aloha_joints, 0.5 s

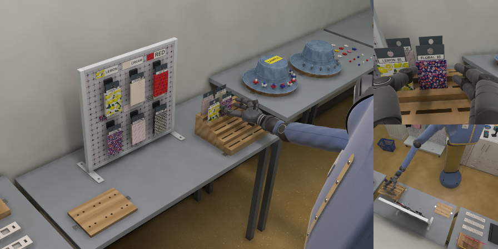R joints -13 45 16 59 10 18 148, 617 -1075 908, 89 -46 -6, -46 -88 -12, 85, tips 0 -54 177, 15 53 178, -15 53 178. Torso joints 915. Base. Camera 221 834 2076, 26 -79 -56, -94 -34 5
[-0.230, 0.792, 0.286, 1.028, 0.170, 0.310, 2.586, 0.55, 0.000, -0.054, 0.177, 0.015, 0.053, 0.178, -0.015, 0.053, 0.178, 0.915, 0.000, 0.000, 0.000]

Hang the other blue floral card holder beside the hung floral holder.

[-0.215, 0.800, 0.285, 1.024, 0.159, 0.300, 2.584, 0.55, 0.000, -0.054, 0.177, 0.015, 0.053, 0.179, -0.015, 0.053, 0.178, 0.915, 0.000, 0.000, 0.000]
